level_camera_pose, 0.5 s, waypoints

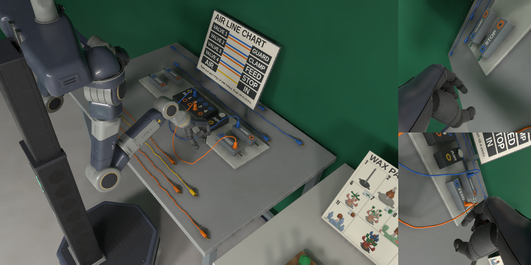R 19 988 954, 29 90 -33, 62 8 78, 15, tips 15 25 124, 15 68 125, 6 43 74, -10 40 66, -21 39 60. L -370 987 1461, -26 91 33, -78 1 -63, 16, tips 15 -25 124, 15 -69 125, 7 -43 74, -10 -40 66, -21 -39 60. Base. Camera 1980, 1 70 72, 100 -1 0
R505747489529590467562508578015t500500500i500500500m500500500r500500500l500500500 L407747615474591533422501437016t500500500i500500500m500500500r500500500l500500500 B500500500

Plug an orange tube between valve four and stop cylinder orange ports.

R481752496540576448580499560015l500500499 L377750631457571555421500438016t500501500i500500501r500500499
